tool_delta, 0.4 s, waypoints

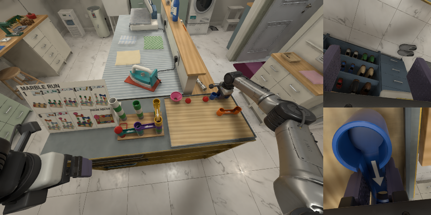R 428 622 497, 0 100 0, -12 0 99, 23. L -238 314 0, 0 100 0, 95 0 31, 94. Base. Head -18 57. Camera 653, 0 84 54, 100 0 0

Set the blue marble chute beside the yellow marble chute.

R507499474500500501477 L500500500 B500500500
